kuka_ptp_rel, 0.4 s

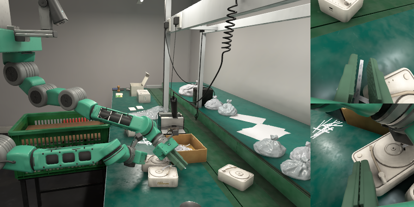R joints 2 -31 81 43 74 -68 132, 583 -84 47, 57 68 -46, 77 -64 0, 0. L joints -27 50 25 5 35 -33 157, 735 -189 40, 61 -54 -57, -66 -75 0, 19. Torso joints 162. Base. Camera 469 -1010 515, 16 96 -23, 99 -16 1

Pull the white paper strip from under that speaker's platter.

L: PTP_REL {A1 -0.01, A2 -0.05, A3 0.06, A4 -0.01, A5 -0.01, A6 0.00, A7 0.02}
L: GRIP(0.0)
